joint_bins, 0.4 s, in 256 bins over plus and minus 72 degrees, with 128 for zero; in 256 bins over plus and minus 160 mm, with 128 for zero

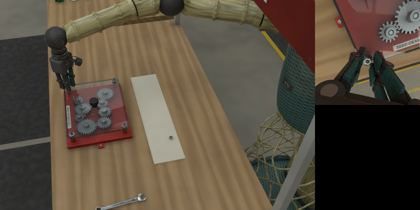R joints 97 25 71 43 107 84 -128, 1022 -318 76, -1 1 -100, 60 80 0, 20. Torso joints 620. Base. Camera 904 879 1090, -16 -69 -71, -98 22 0

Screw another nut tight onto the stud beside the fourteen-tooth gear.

128 128 128 129 128 128 123 0 128 128 128 128
